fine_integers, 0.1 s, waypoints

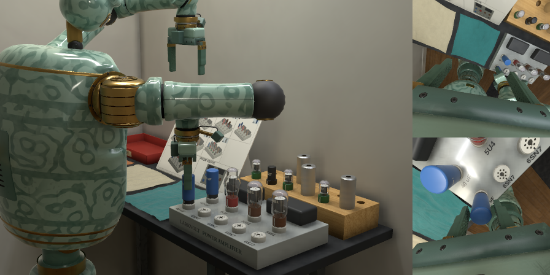R 324 -129 130, 1 0 -100, -61 -79 0, 48. L 443 34 414, 0 0 -100, 14 -99 0, 110. Base. Camera -570 -1339 624, 60 76 -24, 78 -62 0
32426,-12891,12963,-29730,10151,-139,4763,44308,3425,41414,31301,2246,69,11000,0,0,0

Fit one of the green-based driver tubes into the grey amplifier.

32540,-12818,16520,-29768,10070,-157,4763,44254,3369,41450,31320,2241,30,11000,22,4,1
